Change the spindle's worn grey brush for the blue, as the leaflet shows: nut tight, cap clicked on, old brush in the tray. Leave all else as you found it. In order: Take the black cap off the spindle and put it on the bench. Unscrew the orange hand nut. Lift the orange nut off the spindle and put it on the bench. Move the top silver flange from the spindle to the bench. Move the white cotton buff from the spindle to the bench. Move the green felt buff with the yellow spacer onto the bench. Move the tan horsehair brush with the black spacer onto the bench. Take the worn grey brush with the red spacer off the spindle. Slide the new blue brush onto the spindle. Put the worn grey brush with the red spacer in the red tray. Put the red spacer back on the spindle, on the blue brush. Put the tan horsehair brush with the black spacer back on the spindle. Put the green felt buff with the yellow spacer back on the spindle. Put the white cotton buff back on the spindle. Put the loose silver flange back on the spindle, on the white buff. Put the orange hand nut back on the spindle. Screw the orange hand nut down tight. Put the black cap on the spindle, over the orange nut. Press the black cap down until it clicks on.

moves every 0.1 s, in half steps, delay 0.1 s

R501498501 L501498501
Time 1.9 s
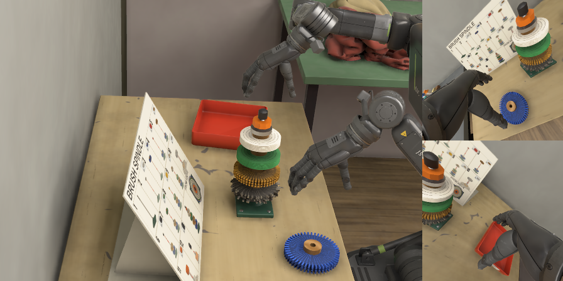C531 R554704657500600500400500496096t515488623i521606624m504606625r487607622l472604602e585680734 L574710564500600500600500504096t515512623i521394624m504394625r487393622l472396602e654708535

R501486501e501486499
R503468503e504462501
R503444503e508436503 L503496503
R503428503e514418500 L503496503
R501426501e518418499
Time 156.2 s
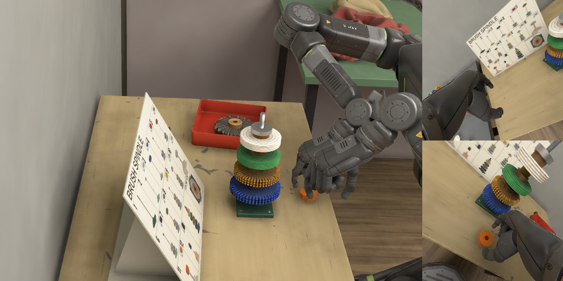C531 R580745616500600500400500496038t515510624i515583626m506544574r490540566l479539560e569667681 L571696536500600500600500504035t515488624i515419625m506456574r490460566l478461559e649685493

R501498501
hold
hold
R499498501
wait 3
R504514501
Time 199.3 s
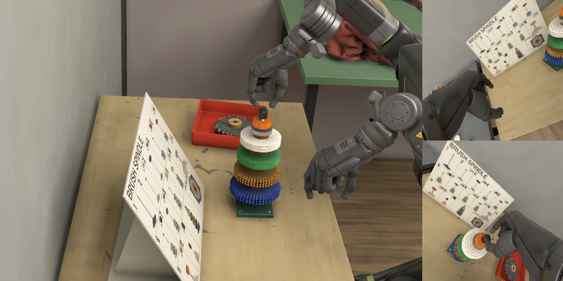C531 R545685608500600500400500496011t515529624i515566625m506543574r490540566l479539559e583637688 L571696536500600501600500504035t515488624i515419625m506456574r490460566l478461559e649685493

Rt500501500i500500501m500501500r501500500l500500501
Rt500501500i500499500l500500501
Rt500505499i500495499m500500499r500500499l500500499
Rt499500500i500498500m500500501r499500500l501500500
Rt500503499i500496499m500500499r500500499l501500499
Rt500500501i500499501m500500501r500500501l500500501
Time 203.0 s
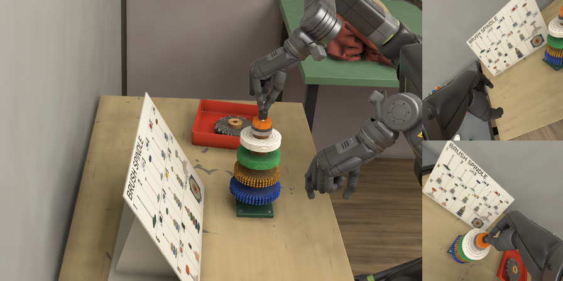C531 R545687608499600499400499497000t514542624i517552626m506544568r490541561l479540555e583638688 L572696536500600501600500504035t515488624i515419625m506456574r490460566l478461559e649685493

R510434516t501449498i498547499m500500505r500498503l501498503
R523428537i500537495m500500502r500500502l501499503
R535444558m500500502r500500502
R544468578i501509497m500500501
R548482588r500500501
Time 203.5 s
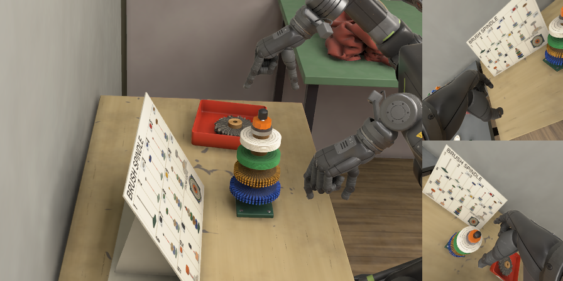C531 R550674616500600500400500496070t515488623i515604624m506544574r490540565l479539559e588632698 L572696536500600501600500504035t515488624i515419625m506456574r490460566l478461559e649685493

R551488593e533492589
R551490593e537496588
R552490589
R547492581
R535492561
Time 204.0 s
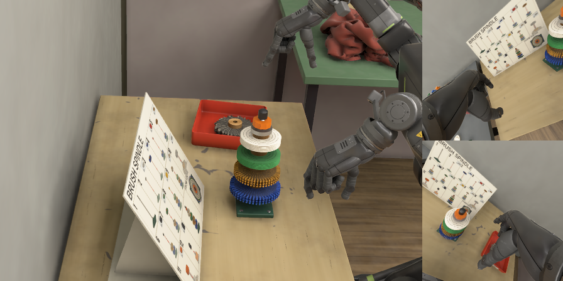C531 R562671639500600499400500496070t515488623i515601625m506544574r490540566l479539560e597633721 L572696536500600501600500504035t515488624i515419625m506456574r490460566l478461559e650684493

R523494542
R511496523
hold
hold
hold
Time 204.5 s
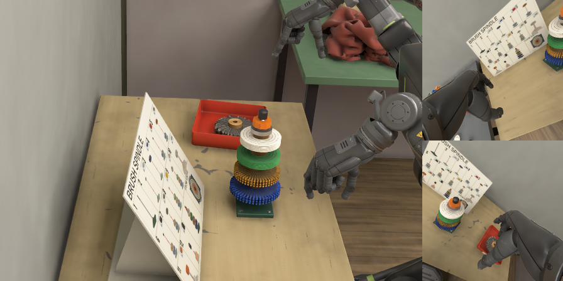C531 R566671646500600500400500496070t515488623i515601625m506544574r490540566l479539560e599634726 L571696536500600501600500504035t515488624i515419625m506456574r490460566l478461559e650684493

hold
hold
hold
hold
hold
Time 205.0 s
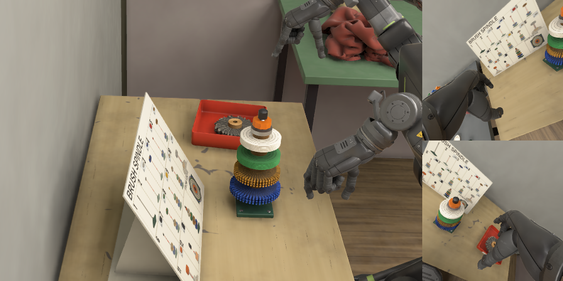C531 R566671646500600500400500496070t515488623i515601625m506544574r490540566l479539560e599634726 L571696536500600501600500504035t515488624i515419625m506456574r490460566l478461559e650684493

hold
hold
hold
hold
hold
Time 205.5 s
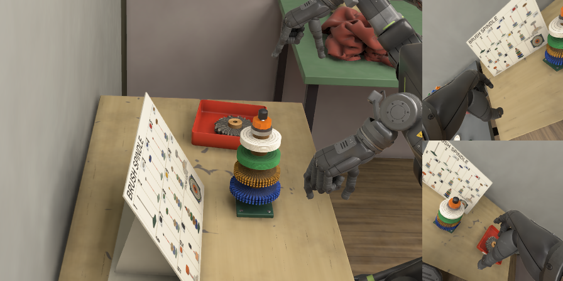C531 R566671646500600500400500496070t515488623i515601625m506544574r490540566l479539560e599634726 L571696536500600501600500504035t515488624i515419625m506456574r490460566l478461559e650684493

done
